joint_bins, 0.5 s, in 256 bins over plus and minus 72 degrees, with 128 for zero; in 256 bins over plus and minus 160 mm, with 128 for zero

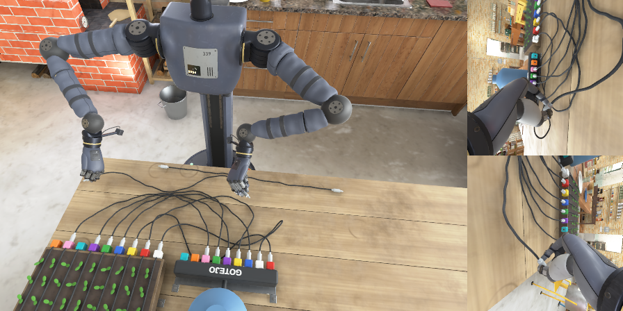R joints 71 79 -105 119 22 -45 23, 465 -391 84, 23 -52 -82, 77 61 -17, 2, tips 14 35 125, 16 59 126, 7 44 67, -10 42 60, -21 41 55. L joints 75 52 -119 130 2 -74 57, 443 208 84, 34 45 -82, -79 61 0, 2, tips 15 -35 124, 16 -60 125, 7 -44 67, -10 -41 60, -21 -40 55. Torso joints 751. Base. Camera 971 241 990, -61 -8 -79, -14 99 1

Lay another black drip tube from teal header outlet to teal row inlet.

141 119 121 111 171 149 65 0 128 132 127 128 125 126 128 129 126 128 129 125 128 129 126 139 119 126 111 135 167 108 0 128 125 127 128 130 127 128 127 125 128 127 126 127 127 126 127 128 128 128
